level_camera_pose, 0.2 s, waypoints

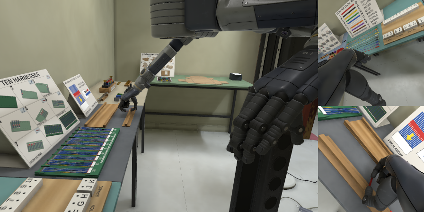R -158 392 1174, 0 100 1, -95 0 -32, 12, tips 17 26 107, 18 64 108, 7 43 72, -10 40 65, -21 39 58. L 169 136 296, 0 100 0, 94 0 33, 96, tips 15 12 123, 21 -106 124, 4 -106 125, -13 -107 122, -28 -104 102. Base. Camera 411, 1 28 96, 100 -4 0
R460598543500600501405500468012t500500500i500500500m500500500r500500500l500500500 L542534324500600500594500533096t500500500i500500500m500500500r500500500l500500500 B500500500

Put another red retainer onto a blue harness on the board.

R457598527500600500419500441012t500500499i500499500r500500501
